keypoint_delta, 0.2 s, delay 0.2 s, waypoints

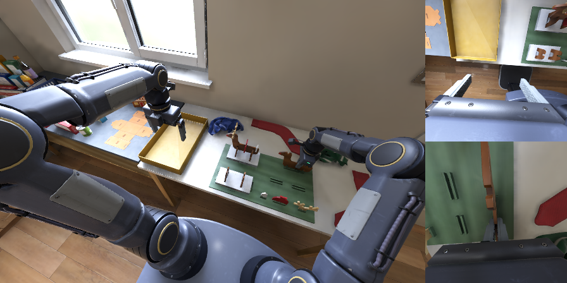R 432 685 410, 0 100 0, 34 0 94, 5. L -164 431 396, 0 100 0, 94 0 -35, 110. Base. Camera 746, 0 77 64, 100 0 0

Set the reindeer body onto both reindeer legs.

R449455491499499503495500493 L500501500500499501500499501 B500500500
